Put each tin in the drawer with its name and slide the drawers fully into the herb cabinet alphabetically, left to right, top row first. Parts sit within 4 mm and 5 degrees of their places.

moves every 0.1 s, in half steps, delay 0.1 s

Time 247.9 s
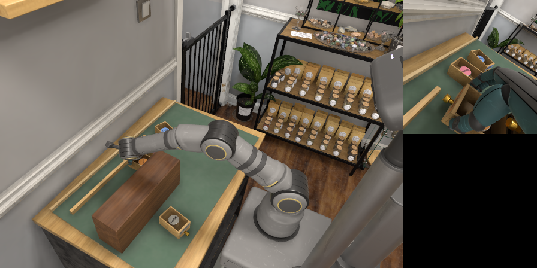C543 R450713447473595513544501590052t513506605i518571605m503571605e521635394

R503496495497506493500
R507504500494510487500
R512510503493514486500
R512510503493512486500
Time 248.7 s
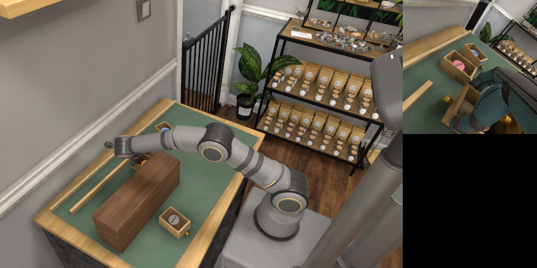C543 R453714446483598510551500586052t512506605i518571605m503572606e519638395

hold
R504500500
R508500498
R518502495
R525502490
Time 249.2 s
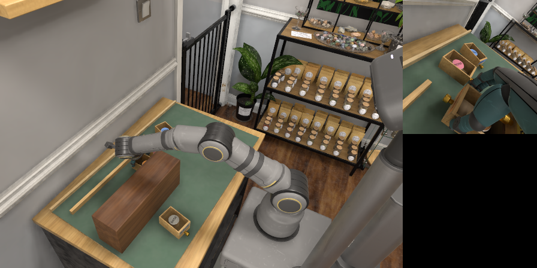C543 R454715445483598510551500586052t512506605i518571605m503572606e519638395

R526500489
R523498491e513480501
R513498494
hold
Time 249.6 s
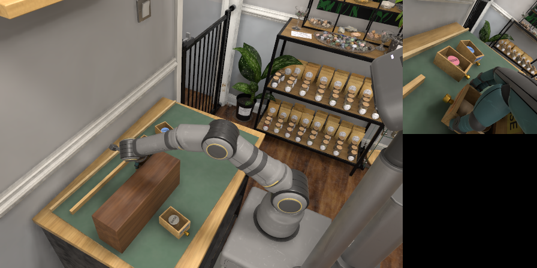C543 R458715443483598510551500586052t512506605i518571605m503572606e522634394

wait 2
Rt501518498i500488499m500494499
Rt500506500i500496500m500498500
Rt500499500i500501500m500501500
Rt500499500i500502500m500502500
Rt500499500i500502500m500502500
Rt500498500i500502500m500503500
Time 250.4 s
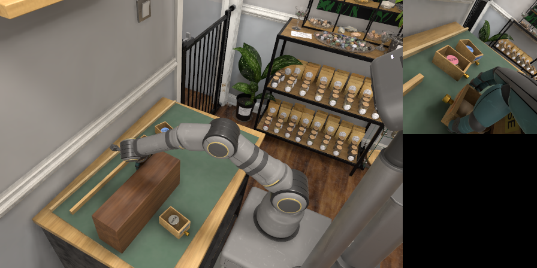C543 R458715443483598510551500586057t512504605i518573605m503574606e522633394

Rt500495500i500506500m500505500
Ri500505500
Rt500498500
hold
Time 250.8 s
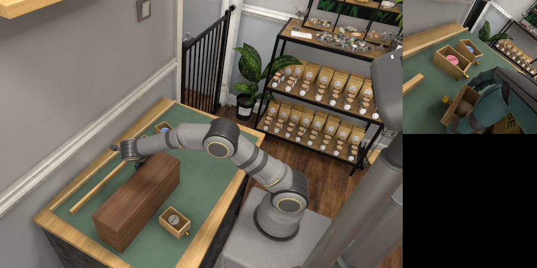C543 R458715443483598510551500586066t512499605i518578605m503578606e522633394

R498500503
R479500515
R459500526498498499500
R453504532495490497500
R459508533492478495500
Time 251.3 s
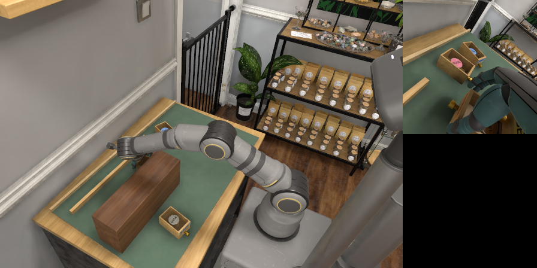C543 R453715447484598509550500587066t512500605i518578605m503578606e519639397

R472510529487466491500
R480512527485460490500
R485512524484458487500
R488514523485458486500
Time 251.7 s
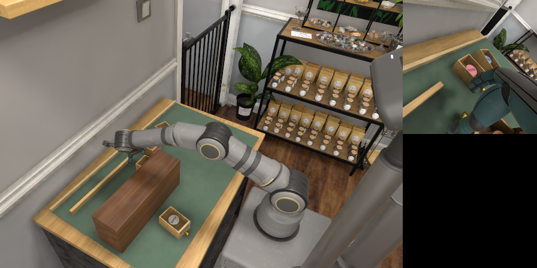C543 R449717451489599497530506595066t512500605i518578605m503578606e518643402

R488512523486458484500
R488514526486460484500
R496514528489468488500
R507514533494478491500
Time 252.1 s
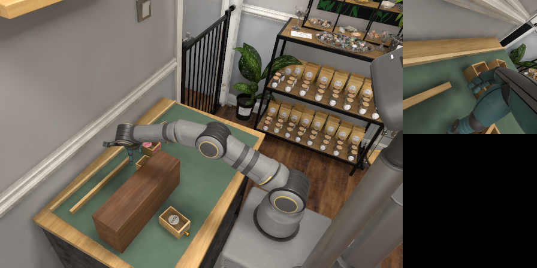C543 R447720455500599488508512599066t512500605i518578605m503578606e518648407

R517510525
R524502511
R535498490
R550494475
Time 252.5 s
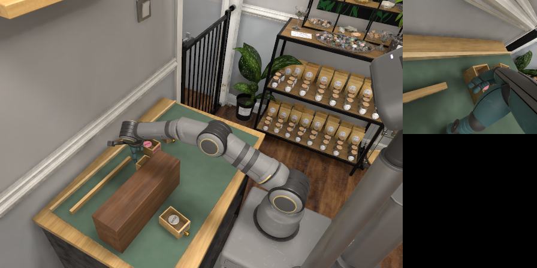C543 R451721457502599487503513599065t514501605i518578605m503578606e520645408

R562496466
R566498464
R555498471t496498499
R536498481
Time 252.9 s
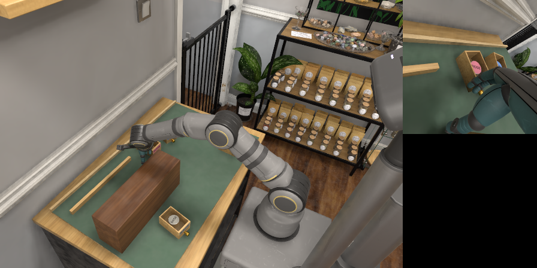C543 R460721452502599487503512599065t514501605i518578605m503578606e524636406

R519498489
R508498495
hold
hold
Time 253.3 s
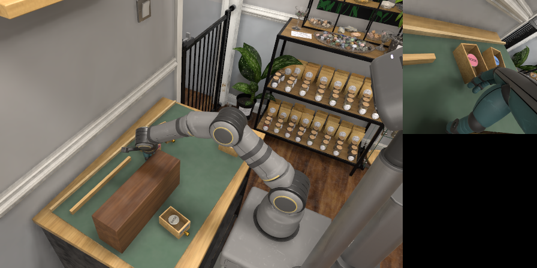C543 R463720450502599487503513599065t514501604i518578605m503578606e527631404

R498490503t497496500i500502500m500502500
R491476506t497495500
R491446511t497495500
R495418511t498498500
R508392513501502498500t501501500
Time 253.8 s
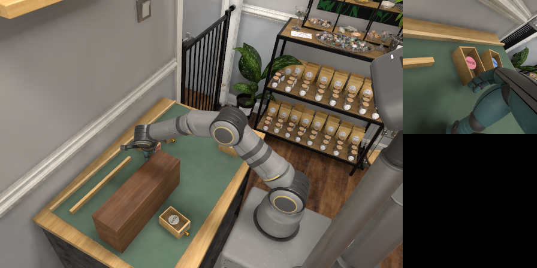C543 R462715451503599487503513599071t511496604i518580605m503580606e528629404

R527380513499506497500e544454498
R555390519500508496500
R578412527502512494500t501501500
R601454532504514491500
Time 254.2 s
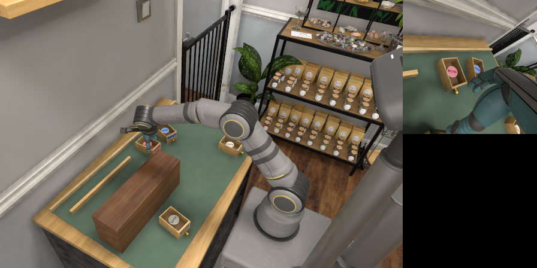C543 R466698453503599487506512599070t512498604i518580605m503580606e534623403

R615488536504518491500
R624518540504520491500
R628532542502520489500
R628540542503520488500
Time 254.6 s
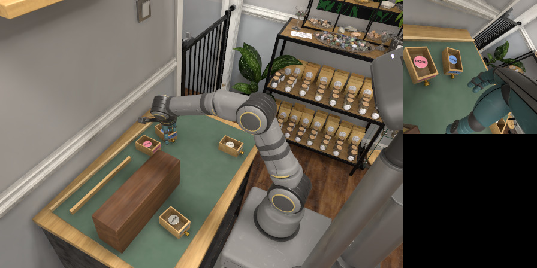C543 R487694460507599489518509598069t513498604i518580605m503580606e545615401

R629542540503520488500
R627542539502518489500
R627542539502518489500
R626540541502518489500
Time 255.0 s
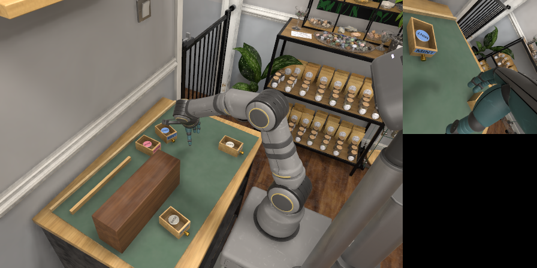C543 R507700466512599490528507596069t513498604i518580605m503580606e549613401

R628542542500520488500
R628542542500520488500
R626542541500518488500
R620542539502518489500
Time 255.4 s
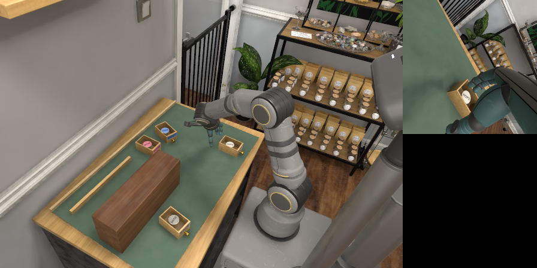C543 R530707473517598488539504592069t513498604i518580605m503580606e552612403

R612542537501516491500
R587546528500512493500
R561548520499508494500
R531548511500504496500e487522532
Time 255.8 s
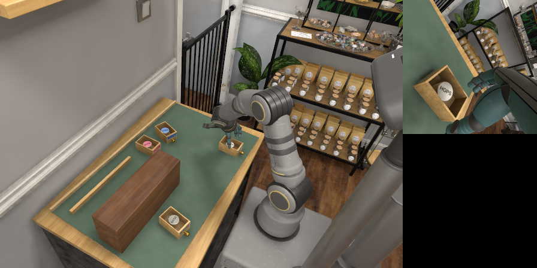C543 R551716479521597487549501587069t513498604i518580605m503580606e552615410

R513544506
R502536501
R500528500
R498518499
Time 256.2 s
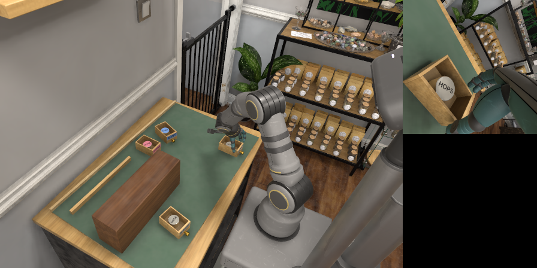C543 R554723480523596486550501587069t513498604i518580605m503580606e550618413

hold
hold
hold
R499498502t500503500i500497500m501498500
R496498502t500505500i500495500m501496500
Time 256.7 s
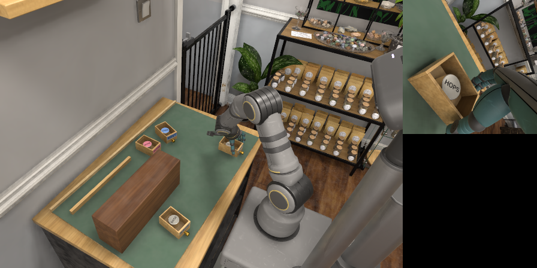C543 R553725480523596487550500587068t513499604i518580605m503580606e549619414

Rt500505500
Rt500505500i500495500m500495500
Rt500505500i500495500m500495500
Rt500505500i500495500m500495500
